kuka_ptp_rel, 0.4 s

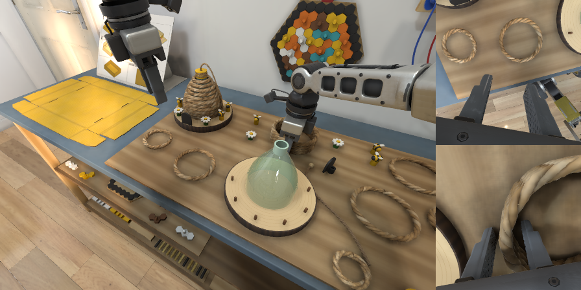R joints 95 11 -118 53 112 -72 -34, 577 -106 24, 0 0 -100, 94 -33 0, 32. L joints 120 46 -104 95 111 -89 0, 465 202 230, 8 -9 -99, -74 -67 0, 40. Torso joints 340. Base. Head 10 42. Camera 122 15 420, 73 13 -67, 18 -98 0

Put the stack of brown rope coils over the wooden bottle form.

R: PTP_REL {A1 -0.23, A2 -0.12, A3 0.02, A4 -0.33, A5 -0.05, A6 0.05, A7 -0.16}
R: GRIP(0.0)
